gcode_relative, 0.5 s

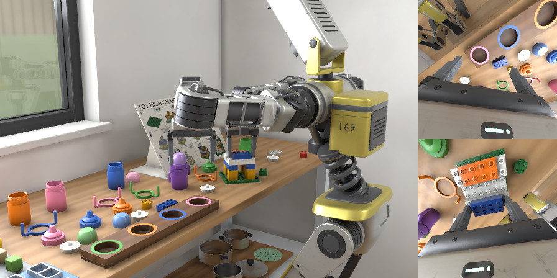R 368 -59 100, 0 0 -100, -69 -73 0, 75. L 309 291 169, 0 0 -100, 69 73 0, 107. Base. Camera -529 1320 545, 59 -78 -23, -80 -60 0

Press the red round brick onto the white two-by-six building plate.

T1 G91 G1 X-0.4 Y-1.4 Z18.3 A0.0 B0.0 C0.0 S75.0
